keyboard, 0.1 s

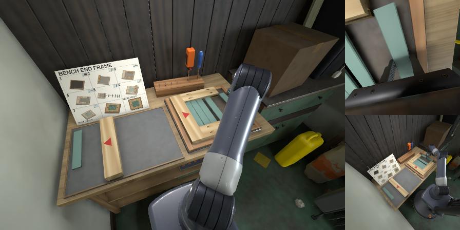R 362 633 648, 0 100 0, 92 0 40, 38. Base. Head -20 49. Camera 680, 0 75 66, 100 0 0

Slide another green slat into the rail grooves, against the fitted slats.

> a6 s1 x38
